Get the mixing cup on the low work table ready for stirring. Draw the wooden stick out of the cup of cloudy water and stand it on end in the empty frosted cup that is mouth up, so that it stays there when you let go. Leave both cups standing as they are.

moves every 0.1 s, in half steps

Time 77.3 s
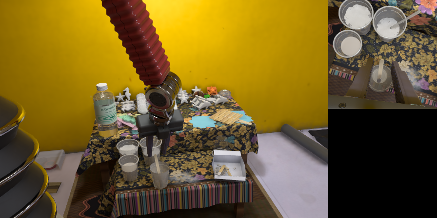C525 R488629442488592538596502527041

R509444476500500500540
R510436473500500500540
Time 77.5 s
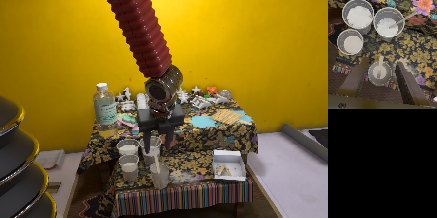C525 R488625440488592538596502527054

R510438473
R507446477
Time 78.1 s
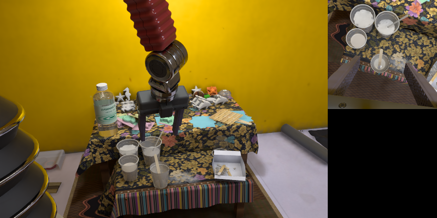C525 R491608433488592538596501527090

hold
hold
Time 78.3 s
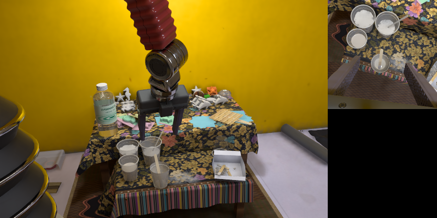C525 R491608433488592538596501527090

hold
hold
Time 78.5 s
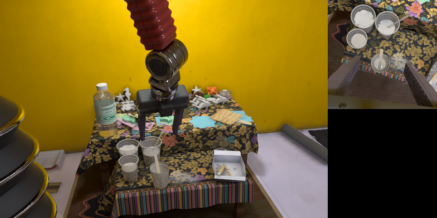C525 R491608433488592538596502527090

R502502499
hold
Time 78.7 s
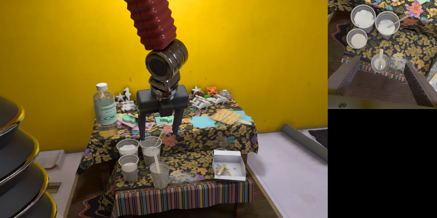C525 R491608433488592538596502527090

hold
hold
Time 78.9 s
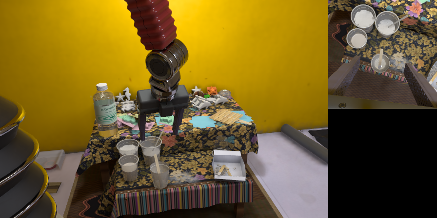C525 R491608433488592538596502527090

hold
hold
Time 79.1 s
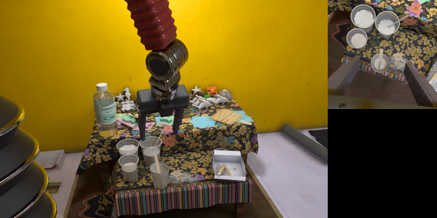C525 R491608433488592538596502527090

hold
hold
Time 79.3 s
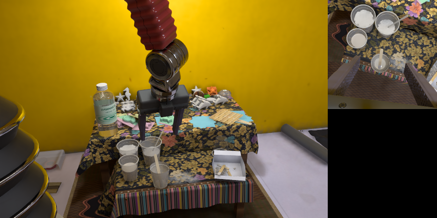C525 R491608433488592538596502527090

hold
hold
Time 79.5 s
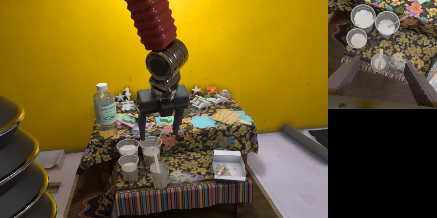C525 R491608433488592538596502527090

done
